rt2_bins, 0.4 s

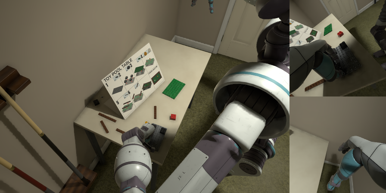R 604 -573 1112, 0 0 -100, 100 0 0, 119, tips 21 -14 152, 30 130 154, 6 130 155. L 373 283 775, 1 -1 -100, -26 97 -1, 25, tips 22 -34 152, 29 -80 154, 5 -80 154. Camera 47 690 1866, 39 -46 -80, -77 -64 0

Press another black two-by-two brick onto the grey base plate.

0 128 128 128 128 128 128 0 128 128 128 128 128 128 128 128 128 128 128 122 128 128 128 233 128 128 128 128 128 128 128 128 128
